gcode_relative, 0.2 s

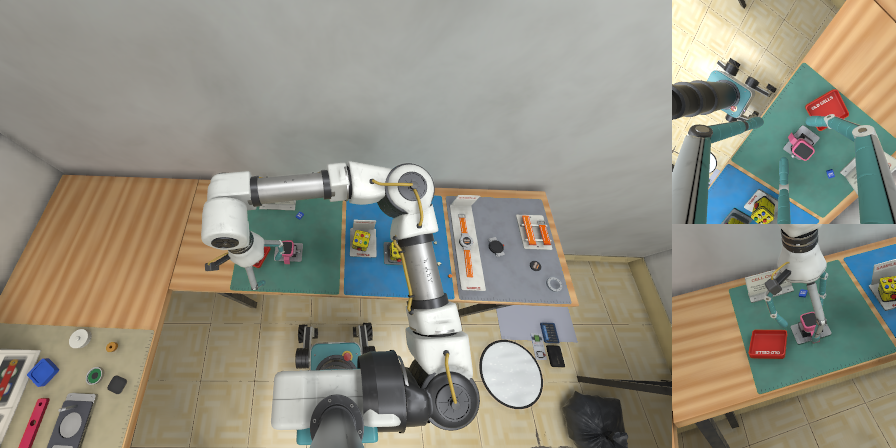R 345 197 149, 0 0 -100, 100 6 0, 75, tips 0 -42 200, 39 22 200, -38 22 200. Camera 137 -3 911, 40 -1 -92, -3 -100 0

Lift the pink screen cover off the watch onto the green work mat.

G91 G1 X20.7 Y-11.8 Z0.0 A0.1 B0.0 C-15.7 S68.3
M100 (thumb) 0.0 2.6 -0.5
M100 (index) -3.4 -2.2 -0.5
M100 (middle) 3.4 -2.2 -0.5
